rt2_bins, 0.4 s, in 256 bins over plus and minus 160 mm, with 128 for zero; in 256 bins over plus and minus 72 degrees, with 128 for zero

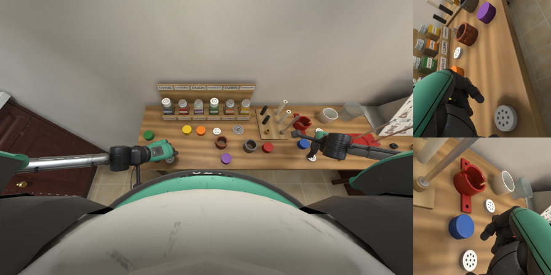R 283 -452 882, -15 -20 -97, 83 -55 -1, 33, tips 15 14 124, 15 80 126, 6 44 74, -10 40 66, -22 39 59. L 265 171 853, 26 11 -96, -34 94 1, 33, tips 15 -14 124, 15 -79 126, 6 -44 74, -10 -40 66, -21 -39 59. Base. Head 0 63. Camera 68 0 1434, 44 0 -90, 0 -100 0

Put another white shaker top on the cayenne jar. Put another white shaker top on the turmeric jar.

0 123 106 110 128 128 120 168 128 128 128 128 128 128 128 128 128 128 128 128 128 128 128 128 128 128 128 128 128 168 128 128 128 128 128 128 128 128 128 128 128 128 128 128 128 128 128 128 128 128
